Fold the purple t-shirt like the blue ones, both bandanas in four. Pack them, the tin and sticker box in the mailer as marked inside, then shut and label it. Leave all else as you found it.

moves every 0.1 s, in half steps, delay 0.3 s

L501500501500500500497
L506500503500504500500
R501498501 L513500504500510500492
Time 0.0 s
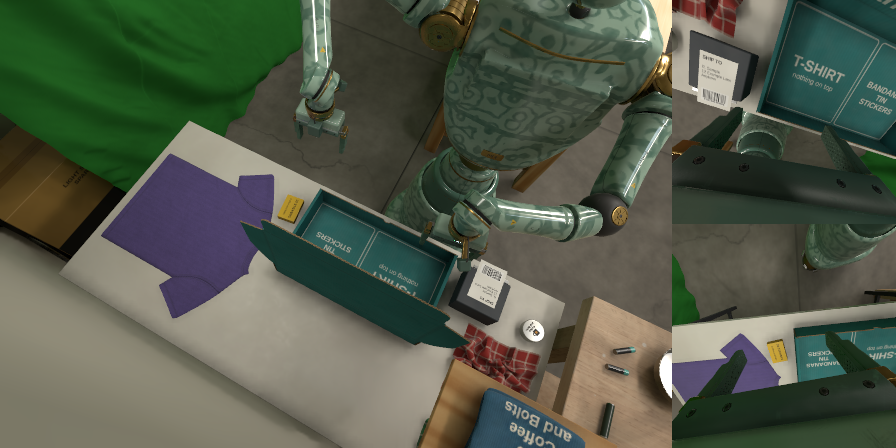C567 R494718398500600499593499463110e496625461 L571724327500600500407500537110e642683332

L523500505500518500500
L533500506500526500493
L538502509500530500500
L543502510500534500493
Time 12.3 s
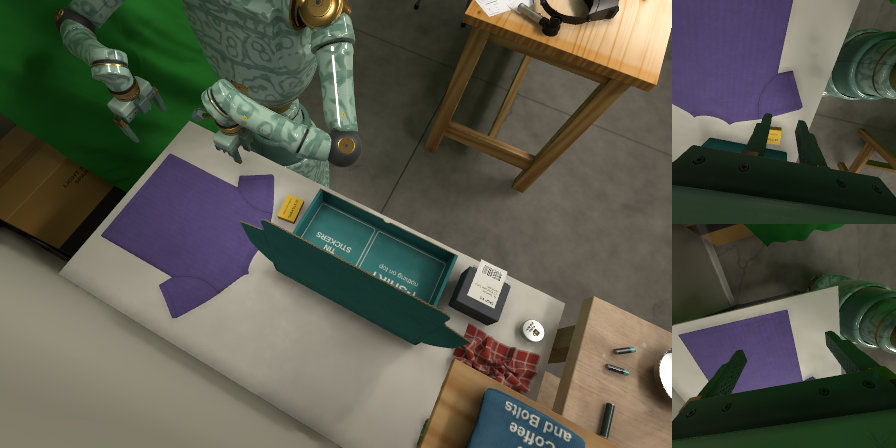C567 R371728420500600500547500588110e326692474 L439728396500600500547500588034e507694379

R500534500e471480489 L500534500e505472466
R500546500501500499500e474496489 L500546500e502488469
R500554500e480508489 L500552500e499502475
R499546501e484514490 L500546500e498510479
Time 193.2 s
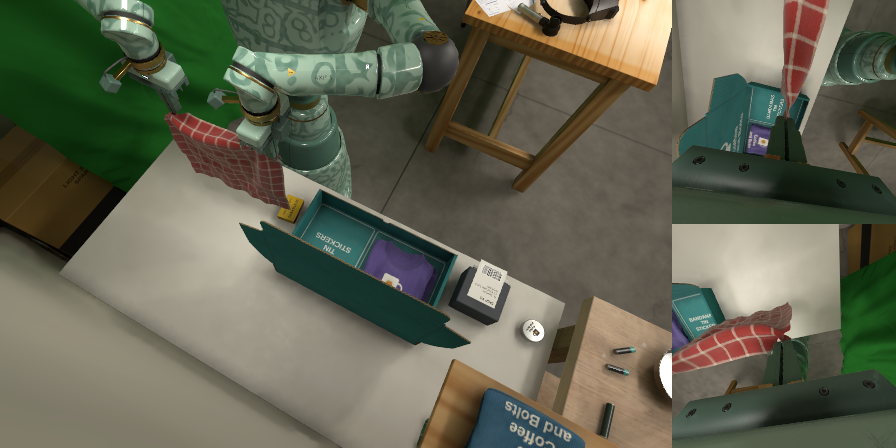C567 R413673391500600500411500546002e368625444 L467673362501600500546500589002e541621372

B499478501
B500482501
B500486500
B500491500
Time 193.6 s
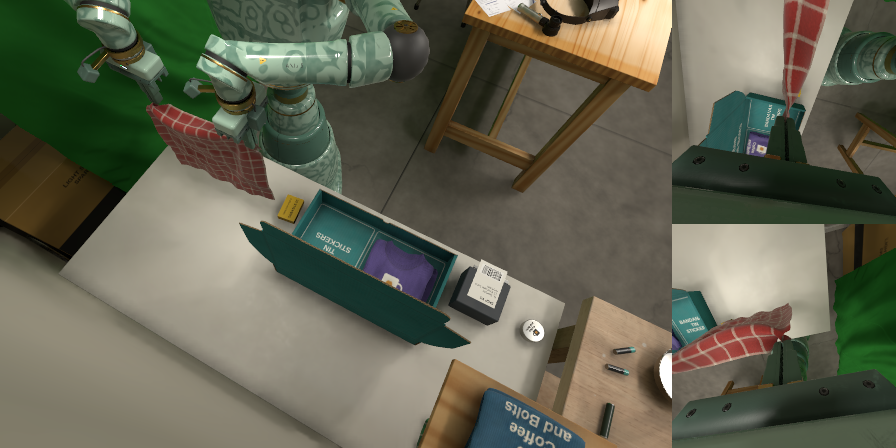C567 R402673397500600500411500546002e354625452 L456674369501600500546500589002e528621379

B500495500
hold
hold
hold
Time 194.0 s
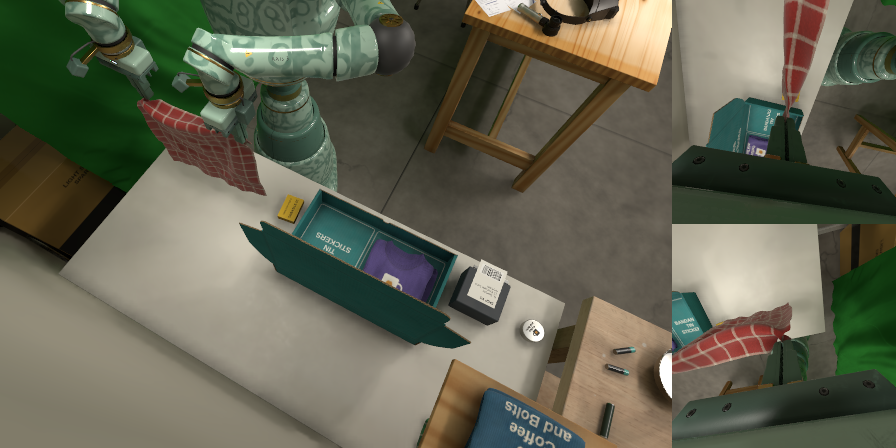C567 R397673399500600500411500546002e350625454 L452674371501600500546500589002e524621381

hold
hold
hold
hold
hold
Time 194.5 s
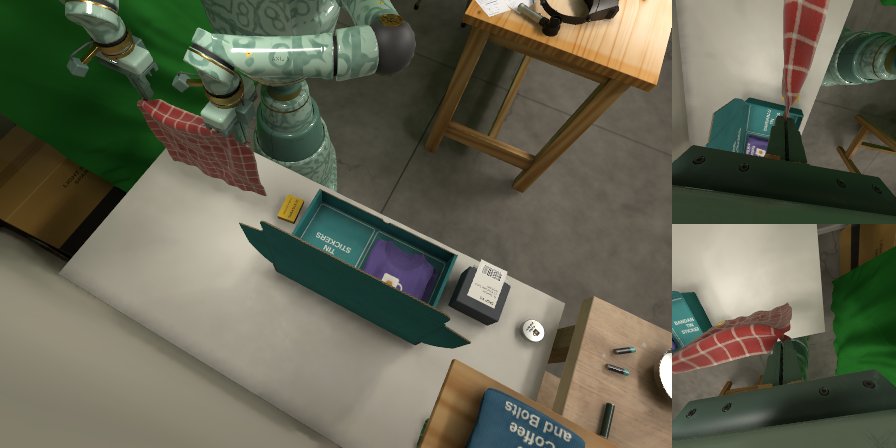C567 R398673399500600500411500546002e350625454 L452674371501600500546500589002e524621381

R490496499499500501500 L490496499499500501500
R477494498496500502500 L479494496496500502500
R463492495494500503500 L464490491494502503500
R450490491493500504500 L453486488492502506500
R446488487490502504500 L449486484489500506500
R444488486489502506500 L447488480489500506500
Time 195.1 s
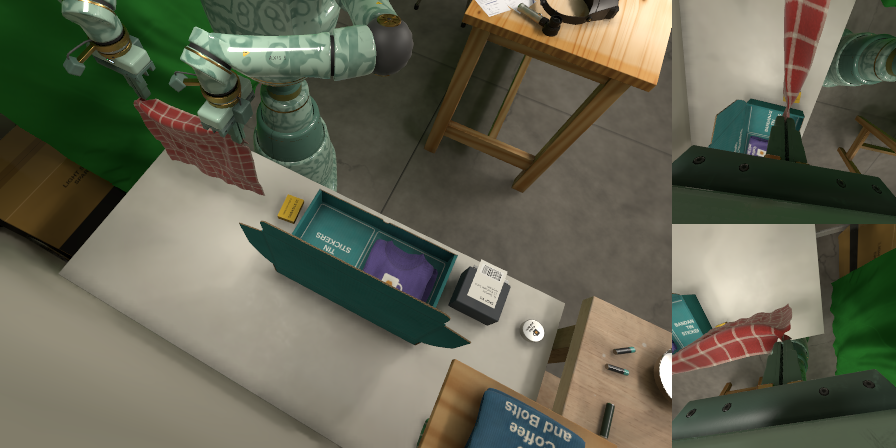C567 R394672398499600498411500546002e348625455 L449673370500600498546502589002e520621381

R447488483489500506500 L449486479489502506500
R449488479489500506500 L450486477489502506500
R450488477490502507500 L453488474489502506500
R453488474490502507500 L454488470489502506500
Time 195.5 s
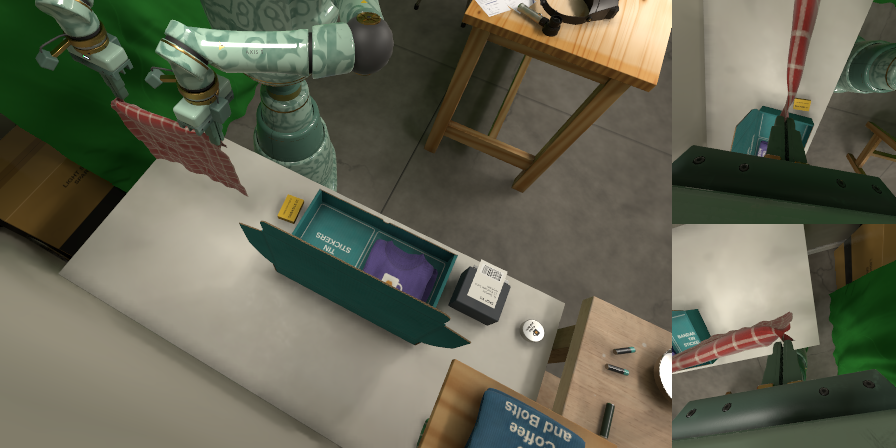C567 R382670395495599491412500547002e344626460 L437670366496600491546510588002e511620380

R455488471489500506500 L455486469489500506500
R457488470489500506500 L460488467487500507500
R458490468489500506500 L461488466487500507500
R460490464487500507500 L461488463487500507500
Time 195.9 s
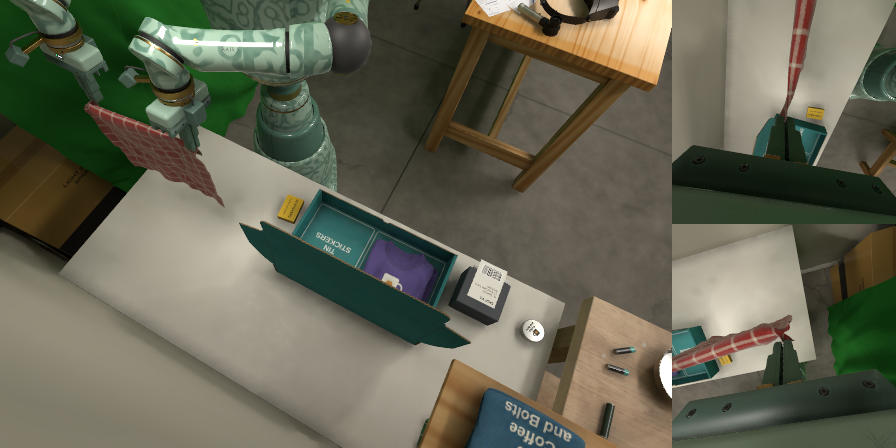C567 R373667390491598484412499547002e342627461 L428668361492598484547517587002e504620380

R458488460486500509500 L461488460486500509500
R459488459487500507500 L461488457485500507500
R464490460487500507500 L464490457486500506500
R468492461487500507500 L468492458487500507500
